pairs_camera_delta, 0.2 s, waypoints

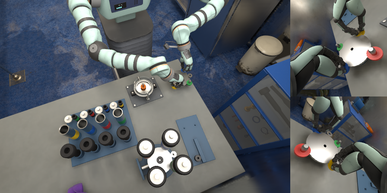R 153 -59 820, 2 42 91, 100 3 -3, 3, tips 13 30 104, 20 46 105, 5 46 105. L 210 -150 863, 2 42 91, -55 -75 36, 3, tips 13 -30 104, 21 -45 105, 5 -46 106. Base. Camera 1578, -2 -42 -91

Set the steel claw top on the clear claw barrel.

R: position x=-22 y=-10 z=-16 rotation rx=+0.2 ry=+3.3 rz=+7.3 grip=-3 thumb thumb_x=+1 thumb_y=+14 thumb_z=-5 index index_x=-2 index_y=-7 index_z=-3 middle middle_x=+0 middle_y=-7 middle_z=-4 | L: position x=-9 y=-1 z=-22 rotation rx=+0.2 ry=+3.3 rz=+7.3 grip=-3 thumb thumb_x=+2 thumb_y=-15 thumb_z=-5 index index_x=-2 index_y=+6 index_z=-3 middle middle_x=-1 middle_y=+8 middle_z=-4 | base forward=+0 left=+0 turn_left=+0.0
